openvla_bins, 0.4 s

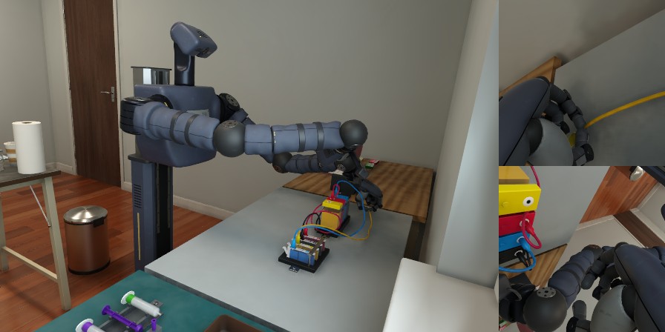R 282 -22 1058, 50 4 86, -81 36 46, 6, tips 18 32 107, 18 63 108, 6 44 75, -10 40 66, -21 39 59. L 435 168 1216, -1 89 45, -100 -3 3, 0, tips 18 -39 107, 19 -51 108, 7 -44 68, -10 -41 60, -22 -40 55. Base. Camera 469, 6 -97 -25

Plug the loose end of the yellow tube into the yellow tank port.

128 128 127 128 128 128 18 128 128 128 128 128 128 128 128 128 128 128 128 128 128 128 128 124 127 126 126 126 0 128 128 128 128 128 128 128 128 129 128 128 129 128 128 129 128 128 128
